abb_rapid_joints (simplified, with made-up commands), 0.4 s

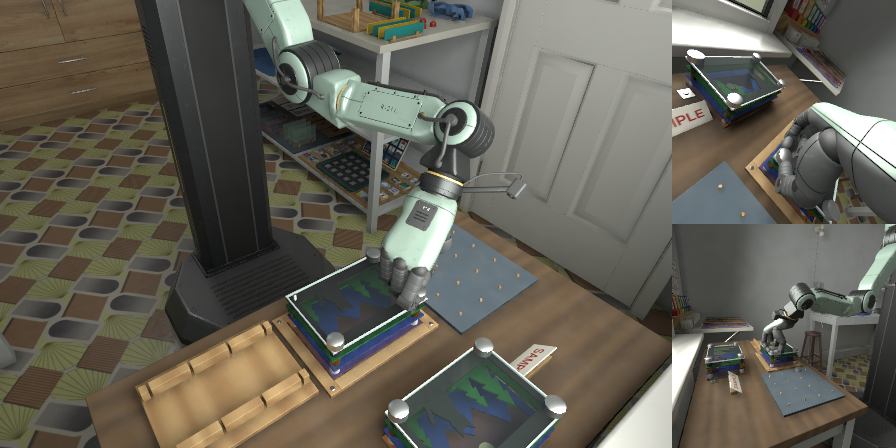R joints -10 34 63 -36 -90 79, 731 -8 788, 0 0 -100, 31 -95 0, 7, tips 17 38 129, 27 74 131, 8 53 84, -13 50 75. Torso joints 614. Base. Camera 1057 -388 1304, -65 45 -61, 57 83 1
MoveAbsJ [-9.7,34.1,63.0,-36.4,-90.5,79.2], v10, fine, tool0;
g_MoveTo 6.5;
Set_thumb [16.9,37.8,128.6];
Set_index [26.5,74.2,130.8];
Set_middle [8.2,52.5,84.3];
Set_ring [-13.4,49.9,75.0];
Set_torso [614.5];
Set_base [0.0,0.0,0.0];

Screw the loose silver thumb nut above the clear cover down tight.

MoveAbsJ [-9.7,34.2,62.7,-36.4,-90.5,79.3], v10, fine, tool0;
g_MoveTo 11.4;
Set_thumb [22.9,34.3,128.4];
Set_index [24.3,79.0,130.3];
Set_middle [8.2,52.5,84.0];
Set_ring [-13.4,49.8,74.5];
